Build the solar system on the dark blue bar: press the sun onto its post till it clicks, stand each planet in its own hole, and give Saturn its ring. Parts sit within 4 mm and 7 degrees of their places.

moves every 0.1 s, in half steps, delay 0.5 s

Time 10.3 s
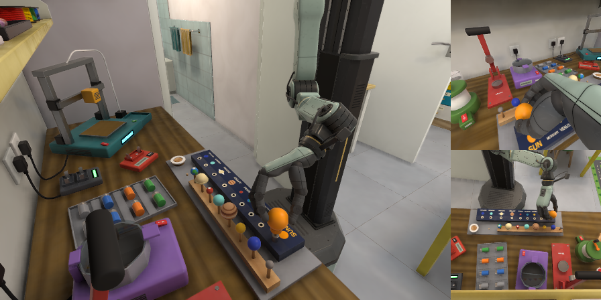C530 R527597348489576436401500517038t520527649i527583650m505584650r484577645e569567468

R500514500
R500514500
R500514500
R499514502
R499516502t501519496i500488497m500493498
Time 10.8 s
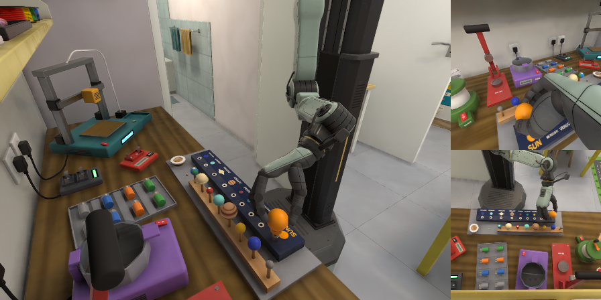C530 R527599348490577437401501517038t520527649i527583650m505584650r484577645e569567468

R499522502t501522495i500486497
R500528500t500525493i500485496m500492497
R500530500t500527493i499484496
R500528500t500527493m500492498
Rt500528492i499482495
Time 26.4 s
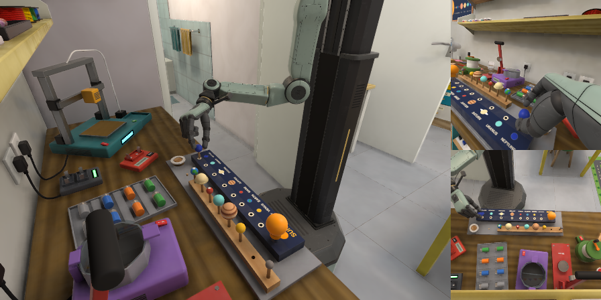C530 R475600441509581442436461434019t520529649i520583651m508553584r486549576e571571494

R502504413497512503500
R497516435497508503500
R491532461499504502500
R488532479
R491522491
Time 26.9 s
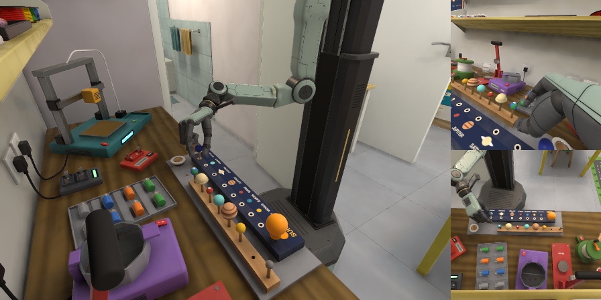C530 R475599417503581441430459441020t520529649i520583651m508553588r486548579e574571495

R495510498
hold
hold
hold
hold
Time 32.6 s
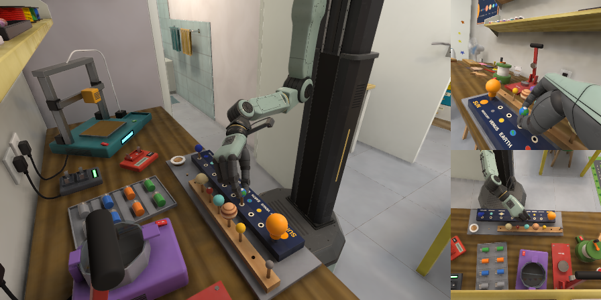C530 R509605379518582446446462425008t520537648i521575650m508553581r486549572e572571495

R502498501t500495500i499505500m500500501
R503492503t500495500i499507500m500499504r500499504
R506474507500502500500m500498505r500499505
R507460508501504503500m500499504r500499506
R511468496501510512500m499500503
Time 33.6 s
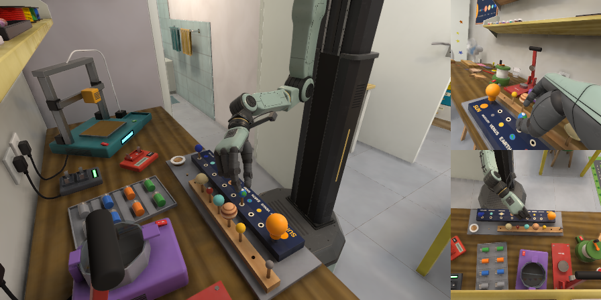C530 R510599380512583446444461427018t519530649i520583650m508552586r486548579e574571498

R505498465501512513500
R504500462501512513500
R503500460501514513500
R503502460502514514500
R503502464502514514500
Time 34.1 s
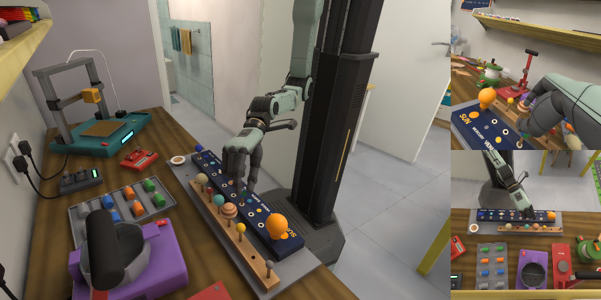C530 R510597371490584447440453436019t519530649i520583650m508552589r486548579e573571498

R504504467502516516500
R503506469502516516500
R503508469501518518500
R504512471503520519500
R501516474501518518500
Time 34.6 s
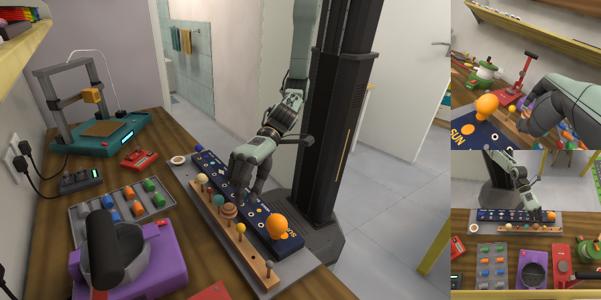C530 R511597361473583451439446443019t519530649i520583650m508552589r486548579e569571491

R491526476501512513500
R483532479
R482528485
R486518492500500500500
R495508498
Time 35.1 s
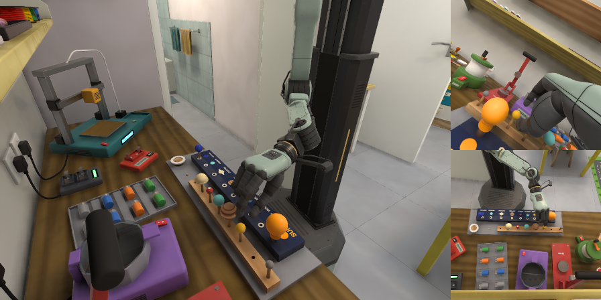C530 R511600353451577458440436452019t519530649i520583650m508552589r486548579e568570479

hold
hold
hold
Rt500503500i500495500
Rt500507500i501491500
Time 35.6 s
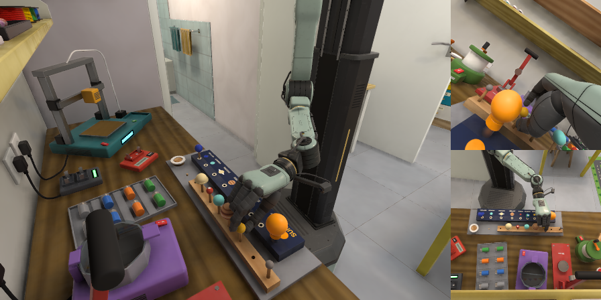C530 R507606349448575459441434454019t519530649i520583650m508552589r486548579e567569473

Rt500510500i501493500
Rt500504500i501493500
Rt500499500i500497499
Rt501502499i501493498m500500498r500501499
R500494500t501504499m500500496r500500497
R500482500t501506499r500500496
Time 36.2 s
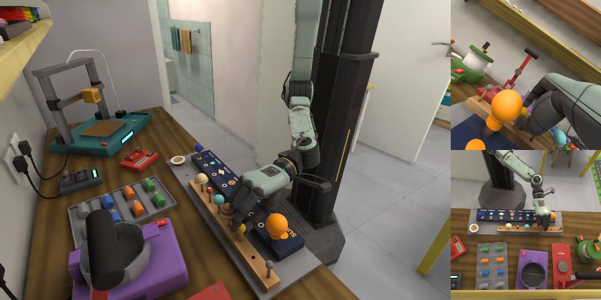C530 R507606349448575459441434453010t519535649i521576651m508552589r486548579e567569474

R502468505t500505499m500500496
R507458519m500500496r500500497
R517460541t500503499i500497499r500501497
R529472568i500498500m500500498
R532486580t499497501i499503501m500500507r500500506
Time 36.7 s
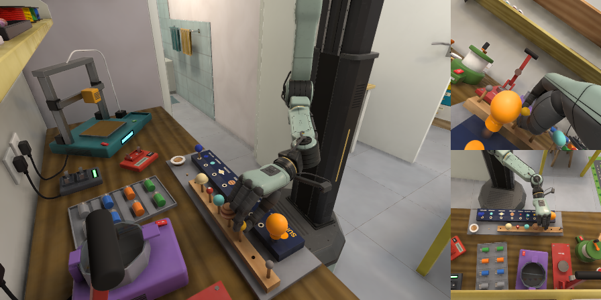C530 R507604349448575459441434453007t520536649i522572650m508553586r486548577e567569474

R521498551t499501501i499502501
R506502516t500501500i500501500m500500505r500500505
Rt501504499i501497499m500500498r500500498
R499502497t501500500i500501500m500500501r500500501
Rt500503500i500498500m500500499r500500499
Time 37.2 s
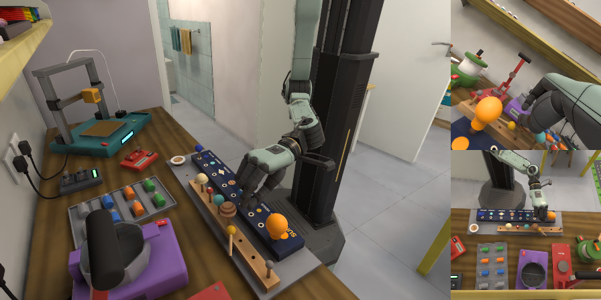C530 R513596362449576459441434453002t520540648i522569649m508552584r486549574e570571489

Rm500500497r500500498
Rm500500497r500500496
R499496497501500498500t500498500i500502500r500500498
R496490494501500494500t500491501i499509501m500500502r500500502
R489480491502504486500t500487501i498514501m500500503r500500504
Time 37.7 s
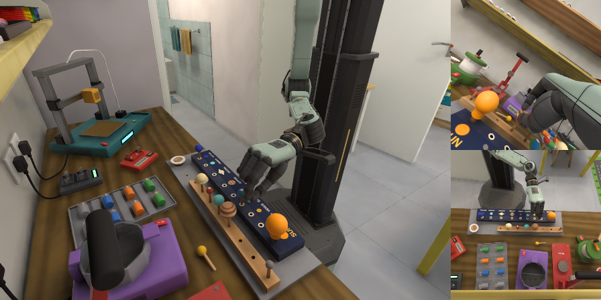C530 R514596364448575459441434453001t520541648i522570649m508552589r486549579e570571491

R486472487503506479500t500489501
R486468483504504477500m500500502r500500502
R486470483505504478500
R491474487506504483500
R494484493502502490500
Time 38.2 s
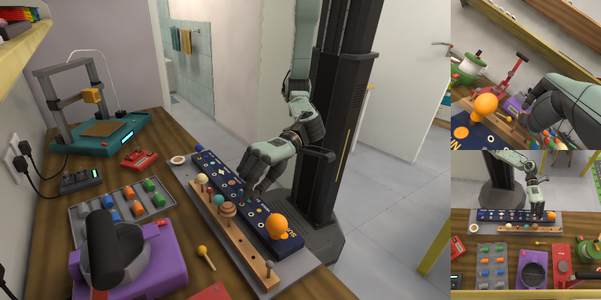C530 R513594363452579461436438454009t520536649i521576650m508552587r487548578e570571489

R497492497500502496500
hold
hold
hold
R489500495500502496500
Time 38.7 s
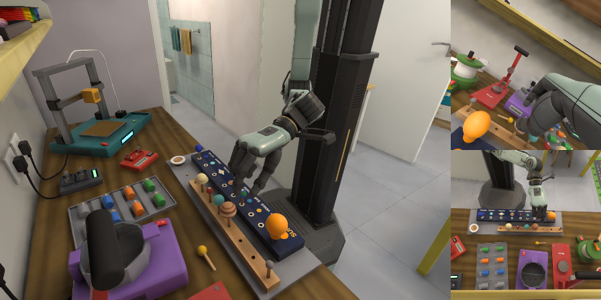C530 R510587360465587465425452454018t520530649i520582650m508552589r486548580e568570480

R474500488500506491500
R453500479498512484500
R435502469496518479500
R430512466496522474500
R435524469497522472500
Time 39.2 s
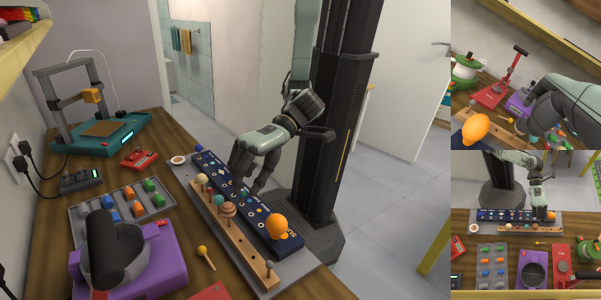C530 R509587359466588465424453455018t520530649i520582650m508552589r486548580e567569479

R445538475495522472500
R454554479495522472500
R464570484496524474500
R469578486496524474500
R474580490496520474500
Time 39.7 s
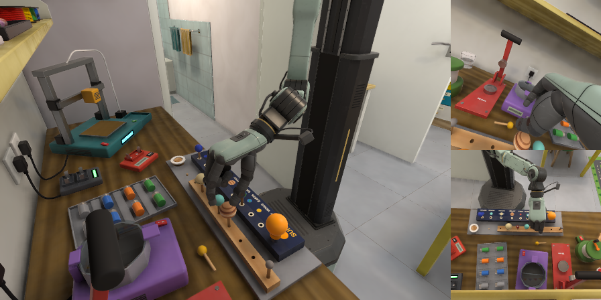C530 R494590351480593468409470470018t520530649i520582650m508552589r486548580e559565462

R479576493496518479500
R488560497499510488500
R496542498
R500530500500500500500
R500520500
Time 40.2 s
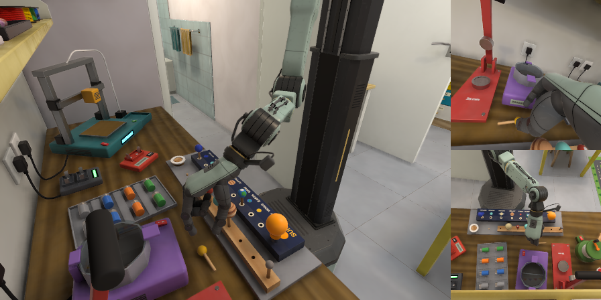C530 R485610346498594467401495491018t520530649i520582650m508552589r486548580e551559451

R500510500
hold
hold
R501504503
R500504504t500500499
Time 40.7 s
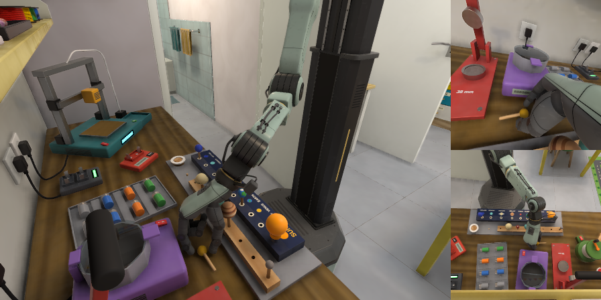C530 R483621346502594466400500496018t519530649i520582650m508552589r486548580e549557448

hold
R501502503
Rt499500500i500501500
Rt499500500
Ri500498500
Rt499504500i500494500
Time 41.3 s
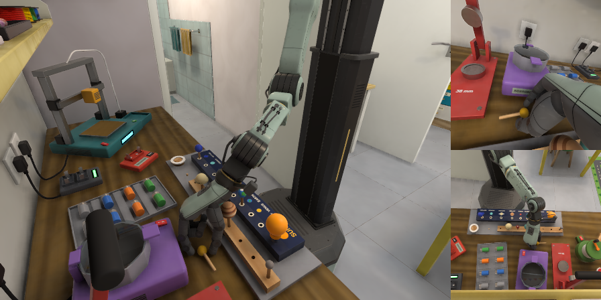C530 R483621346502594466400500496018t521530649i520582650m508552589r486548580e549557448

Rt499507500i501490500
Rt500510501i501494500
Ri501494500
Rt500502499i501495499m500500499r500500499
R498502499t500502498i501494498m500500496r500500496
R498490499t500506498i501491498
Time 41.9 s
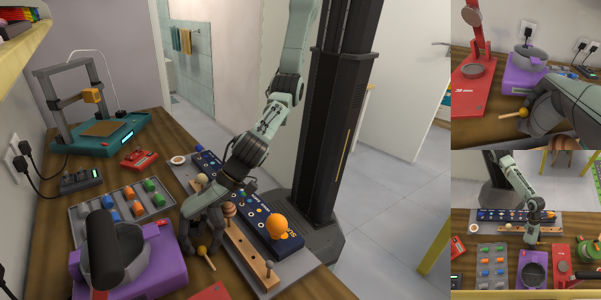C530 R483621346501594466400500496015t520532648i520579650m508552589r486548580e549557448

R498474499t499506499i500493499m500500496r500500496
R500458500m500500497r500501497
R502452501t500506499m500500497
R505456502506498507500
R512460503511494514500
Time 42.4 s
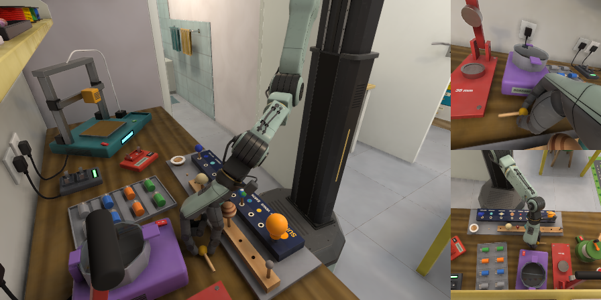C530 R483621347502594466400500496008t520535649i522572650m508553587r487549577e549557449

R517460506517492521500
R521456507522490525500
R524456506523490526500
R521456507522490525500
R521456507522490525500
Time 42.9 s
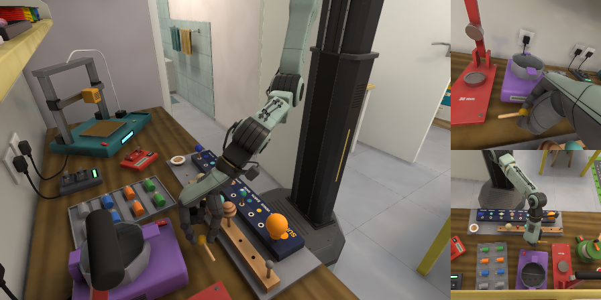C530 R484610347498595469400496494008t520535649i521572651m508553582r486550574e551558449

R525458509523490526500t501507498r500500499
R526460510523488528500m500500499
R527466512521488527500
R530474516522490525500i501493498
R533480515523490526500
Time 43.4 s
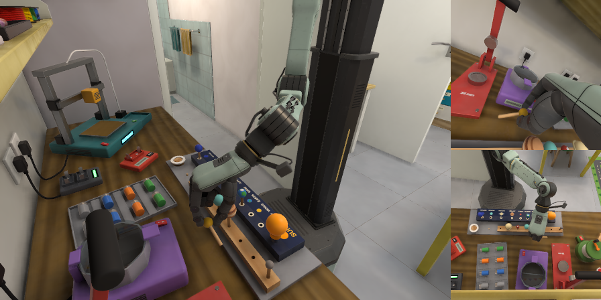C530 R489598350478597486405476482008t520535649i521572651m508553582r486550574e556559449

R535486516523490526500
R536492518523490526500
R537498519521490527500
R538504522521490527500
R538512522523490526500
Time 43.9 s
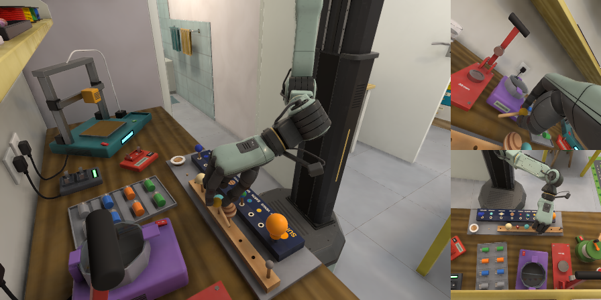C530 R495588354454589502416458466008t520536649i521572651m508553582r486550573e563561451

R537518521523490526500t500506499i501494498
R537524521522488525500
R537528521522488525500
R535532520522490525500
R533536519522490525500
